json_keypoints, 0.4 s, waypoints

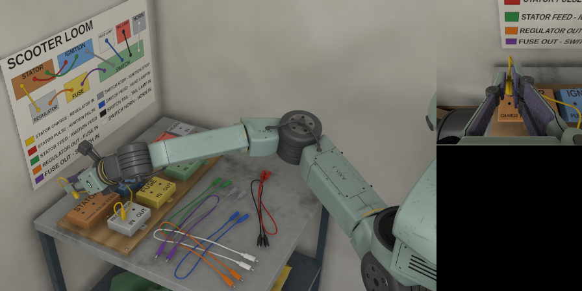R 969 175 121, 81 15 -57, 18 -98 0, 10. Base. Camera 67 708 892, 53 -64 -56, -77 -64 -1
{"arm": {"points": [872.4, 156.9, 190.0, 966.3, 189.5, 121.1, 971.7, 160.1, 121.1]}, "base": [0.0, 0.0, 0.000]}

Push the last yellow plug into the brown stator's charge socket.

{"arm": {"points": [872.2, 156.3, 158.6, 967.0, 184.0, 89.7, 970.7, 164.2, 89.7]}, "base": [-0.1, 0.0, 0.000]}
